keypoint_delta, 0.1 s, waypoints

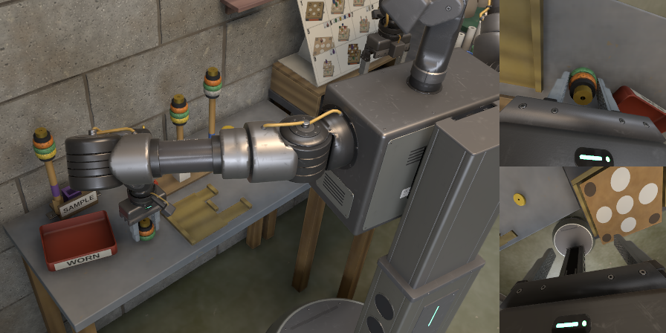R 399 805 1267, 0 100 0, 87 0 49, 110. L -201 1103 942, 0 100 0, -74 0 -67, 49. Base. Camera 1850, 4 68 74, 100 -6 0

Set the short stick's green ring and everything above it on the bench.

R500500499 L501505500506501504493501494 B501500500
